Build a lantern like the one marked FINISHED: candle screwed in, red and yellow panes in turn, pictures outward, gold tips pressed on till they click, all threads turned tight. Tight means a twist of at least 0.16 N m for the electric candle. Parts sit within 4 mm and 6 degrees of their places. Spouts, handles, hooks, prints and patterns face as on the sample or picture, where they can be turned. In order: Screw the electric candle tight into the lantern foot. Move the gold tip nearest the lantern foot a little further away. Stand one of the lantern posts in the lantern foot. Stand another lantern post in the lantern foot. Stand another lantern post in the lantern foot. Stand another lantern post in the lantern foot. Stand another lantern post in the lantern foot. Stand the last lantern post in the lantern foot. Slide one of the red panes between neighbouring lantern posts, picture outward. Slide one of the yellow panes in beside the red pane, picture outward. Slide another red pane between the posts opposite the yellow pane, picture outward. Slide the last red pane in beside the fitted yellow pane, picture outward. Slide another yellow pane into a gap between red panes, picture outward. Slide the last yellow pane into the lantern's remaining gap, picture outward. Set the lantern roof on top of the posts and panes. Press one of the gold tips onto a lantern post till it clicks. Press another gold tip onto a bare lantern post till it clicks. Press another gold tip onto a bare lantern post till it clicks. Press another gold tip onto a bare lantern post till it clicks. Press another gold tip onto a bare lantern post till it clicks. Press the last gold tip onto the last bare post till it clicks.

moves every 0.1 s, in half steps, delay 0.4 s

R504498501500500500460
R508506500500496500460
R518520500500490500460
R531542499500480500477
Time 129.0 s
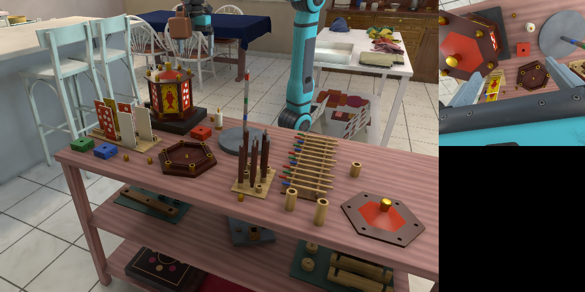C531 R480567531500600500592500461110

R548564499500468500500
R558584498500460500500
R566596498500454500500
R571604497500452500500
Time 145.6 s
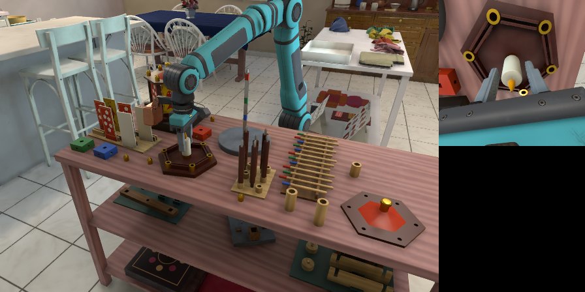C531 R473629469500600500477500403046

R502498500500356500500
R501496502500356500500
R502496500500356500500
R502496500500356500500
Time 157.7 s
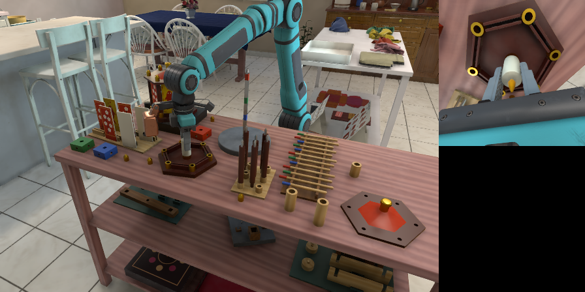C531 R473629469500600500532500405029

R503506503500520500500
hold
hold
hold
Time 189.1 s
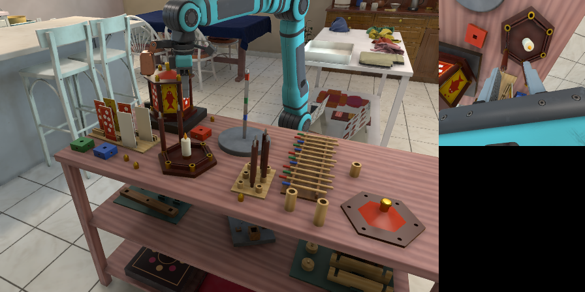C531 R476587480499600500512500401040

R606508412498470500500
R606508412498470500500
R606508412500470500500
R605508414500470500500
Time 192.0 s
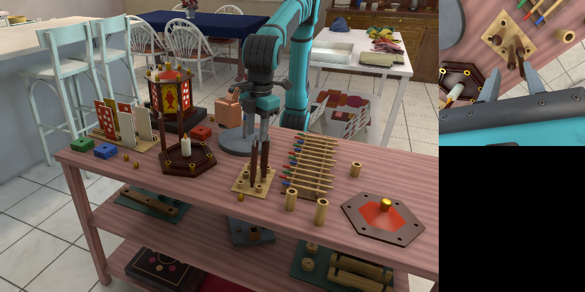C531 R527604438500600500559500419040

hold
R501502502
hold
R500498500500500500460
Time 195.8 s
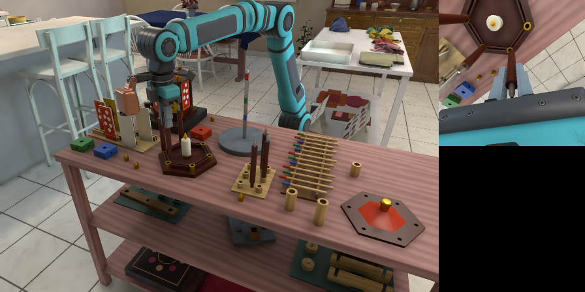C531 R461602454500600500560500420016

hold
hold
R504496501
R504496499
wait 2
R504496501
hold
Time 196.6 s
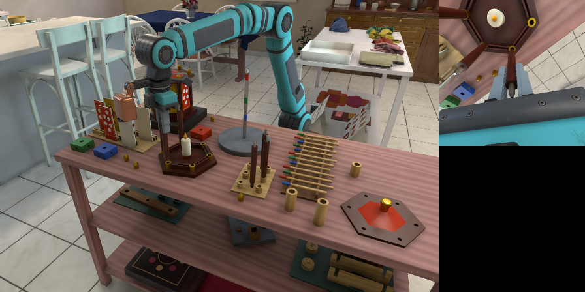C531 R459606454500600500560500420016

hold
R504504501
R504512501
R504520501
R504522501
R502522500
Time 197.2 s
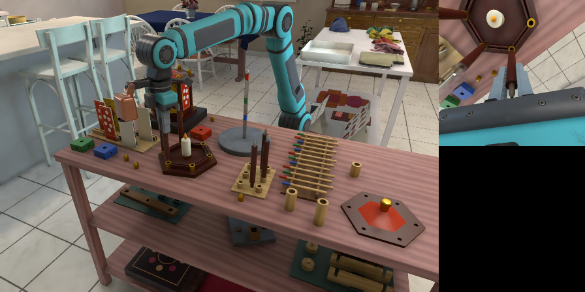C531 R460605454500600500560500420016

R502520500
R502512500
R502506500500498500500
hold
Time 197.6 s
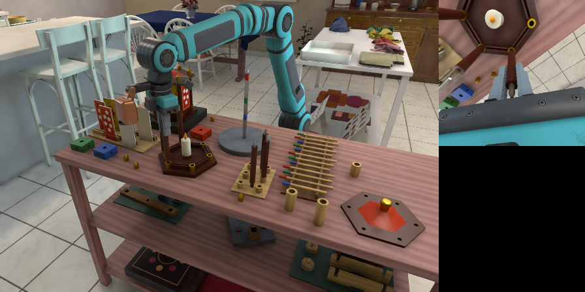C531 R460608454500600500560500420016

hold
hold
R504516501
R504530501
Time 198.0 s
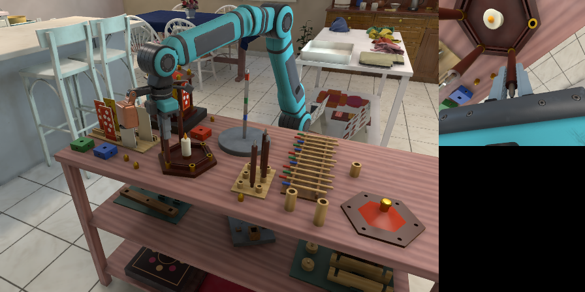C531 R460611454500600500560500420016

R502542500
R502544500
R502536500
hold
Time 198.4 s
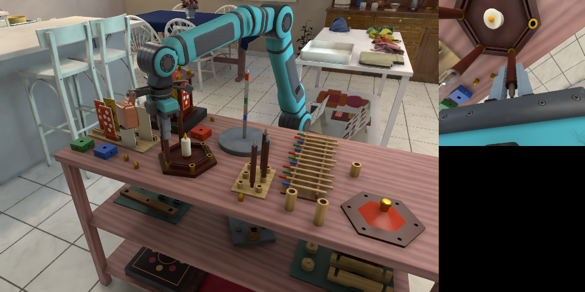C531 R460611454500600500561500420016

hold
hold
hold
R502508500
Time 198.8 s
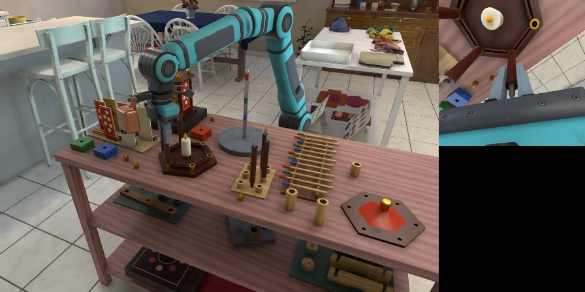C531 R460615454499600499561500420016

R502498500500500498514
R502496500
hold
hold
R503488503
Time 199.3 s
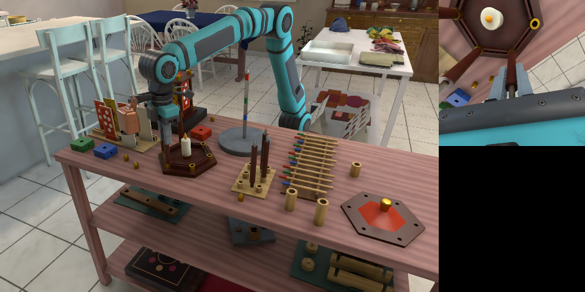C531 R460615454499600500561500420016

R504476501
R504454501
R504422501
R504396501
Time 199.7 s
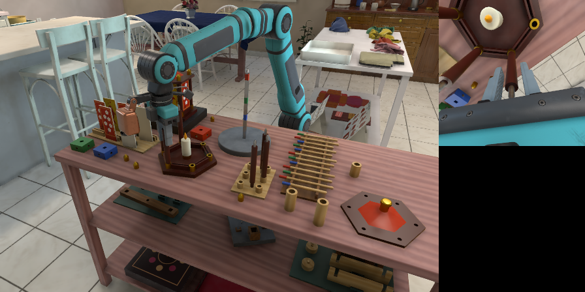C531 R460615454500600500561500420030

R508382500
R519382496500500500510
R547402485500498500500
R576424473500494500500
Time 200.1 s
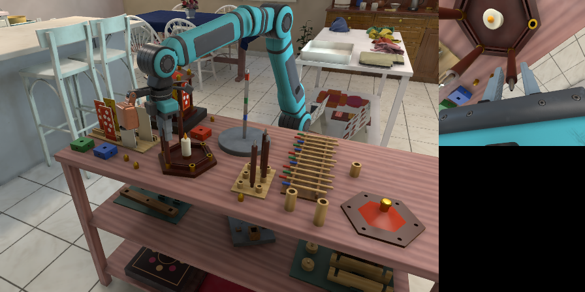C531 R460610454500600500561500420030

R606456462500492500500
R621480457500490500500
R628498455500490500500
R630504456500490500500
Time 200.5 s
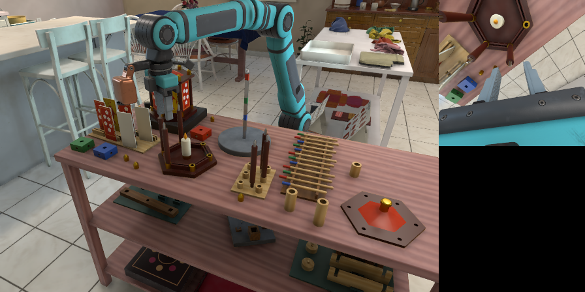C531 R462591453500600500561500421040

R633508454500490500500
R633508454500492500500
R633508454500492500500
R630510456500490500500
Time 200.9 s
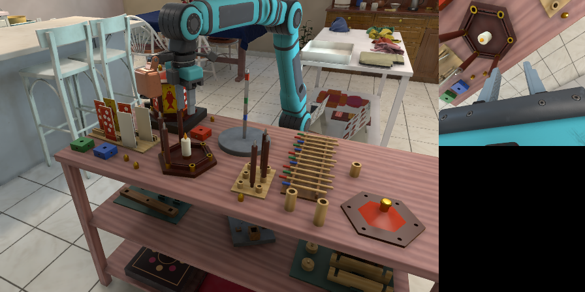C531 R480586447500600500565500424040

R628514457498490500500
R621520459498490500500
R597534466
R567544477
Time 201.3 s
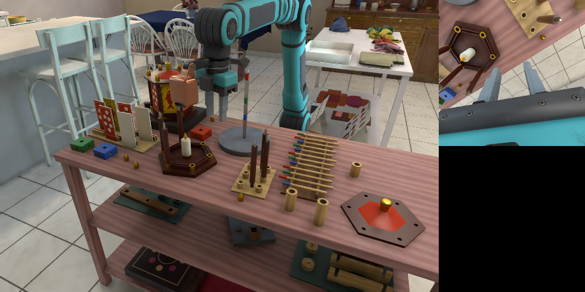C531 R502588439500600500568501427040

R536536488500498498500
hold
hold
hold
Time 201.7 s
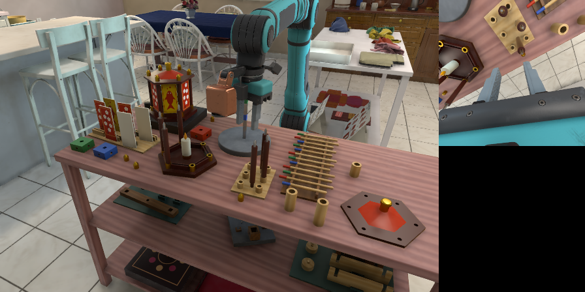C531 R522592432499600500572500431040

hold
hold
hold
R499498504
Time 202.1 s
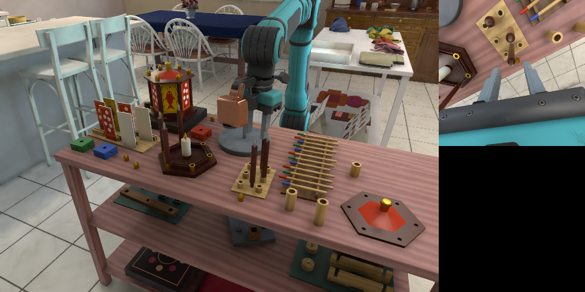C531 R526596430500600500573500432040

hold
hold
R500498502
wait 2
R500514502
R500532500
R500552500
R500564500
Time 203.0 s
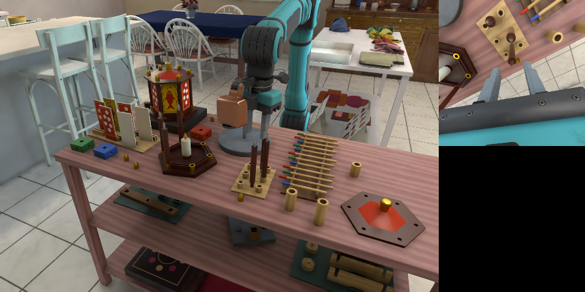C531 R526597431500600500573500432040

R501570502
R501570502
R501560502
R501546502
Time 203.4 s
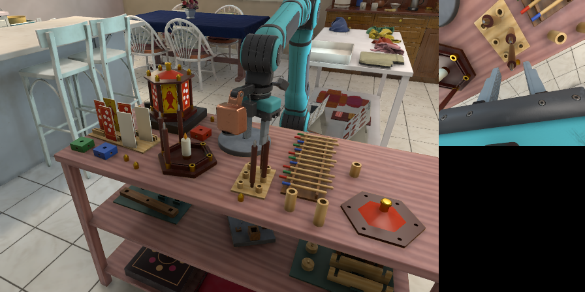C531 R526602430500600500573500432040

R500526502
hold
R500502500
hold
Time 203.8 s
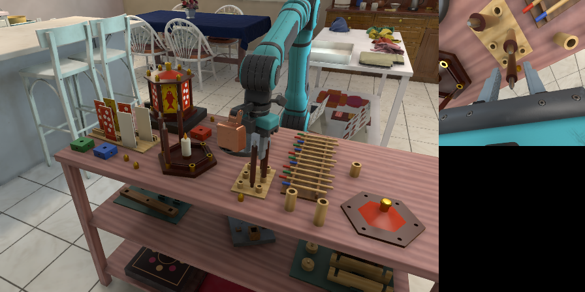C531 R526614430500600500573500432040

R502498500500500500460
hold
hold
hold
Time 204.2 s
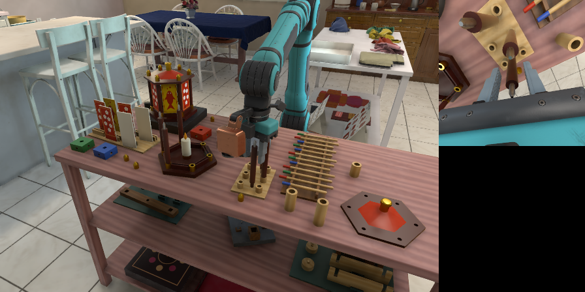C531 R526616430500600500573500432040

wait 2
R501486502
R501464502
R496436507
R490412516
R474408539
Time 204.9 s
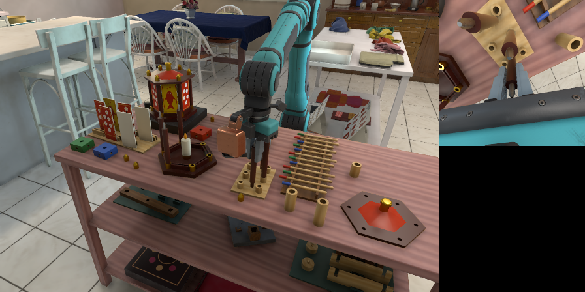C531 R526616430500600500573500432016

R452422569
R433446597
R421472613
R417490620
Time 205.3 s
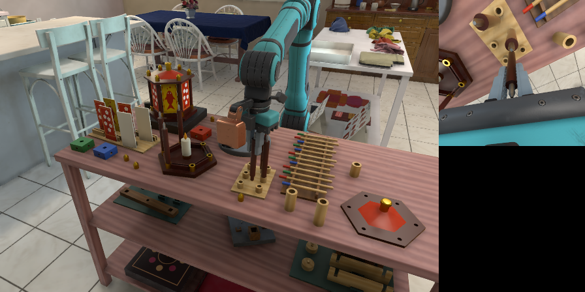C531 R525609431500600500573500432016

R415498621
R415500621500500502500
R415502621
R415502621
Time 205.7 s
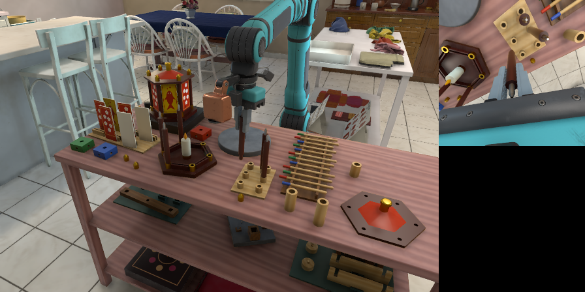C531 R516598444500600500573500432016

R417508620
R429520604
R446536579
R467540550
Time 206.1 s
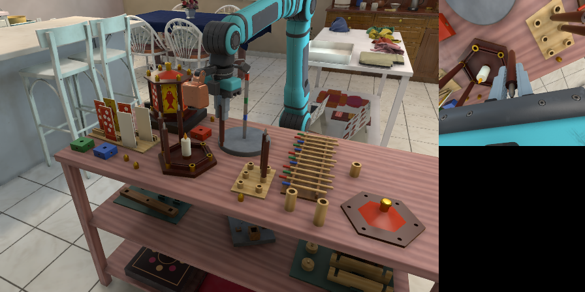C531 R502599463500600499573499432016

hold
R498510510
R501500502
hold
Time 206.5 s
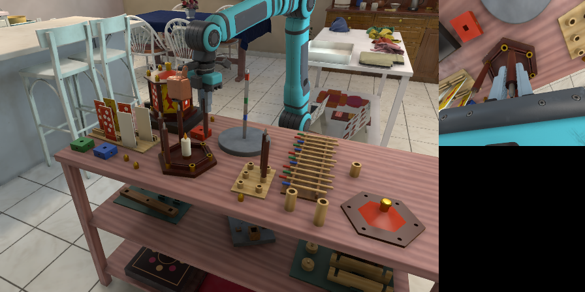C531 R489602481500600499573499432016

hold
hold
hold
R504496499
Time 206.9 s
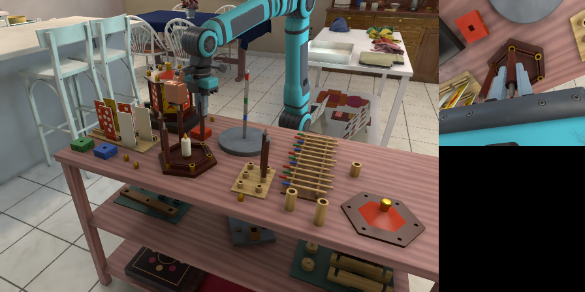C531 R487606484500600500573500432016

hold
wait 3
R501504502
R501514502
R501520502
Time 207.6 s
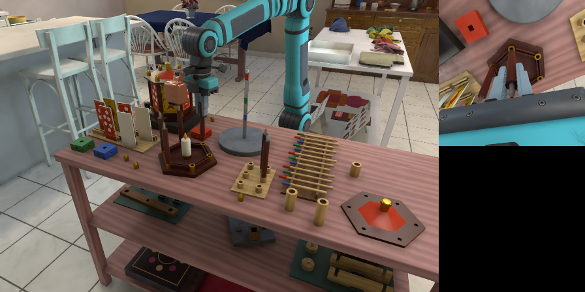C531 R487605484500600500573500432016

R501524502
R501522502
R502520500
R504512501
hold
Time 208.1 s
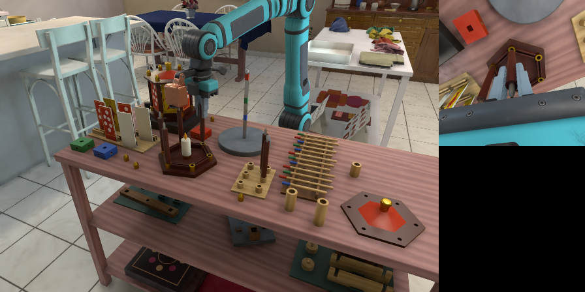C531 R487608484500600500573500432016

hold
R502502500
hold
hold
